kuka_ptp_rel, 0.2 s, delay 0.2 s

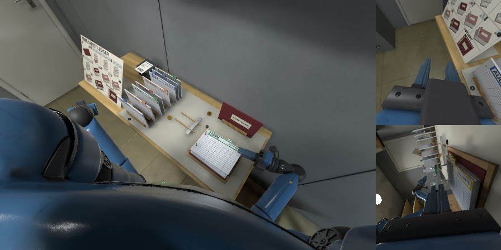R joints 31 -9 105 -96 110 6, 385 -155 102, 20 97 -14, -5 -13 -99, 4. L joints 55 0 135 0 -80 -15, 350 601 204, 47 67 -58, 70 -68 -21, 36. Torso joints 652. Base. Head 17 60. Camera 94 19 741, 48 14 -86, 29 -96 0

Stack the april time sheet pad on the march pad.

R: PTP_REL {A1 -0.01, A2 0.25, A3 -2.89, A4 -0.47, A5 -0.29, A6 -2.55}
R: GRIP(0.1)
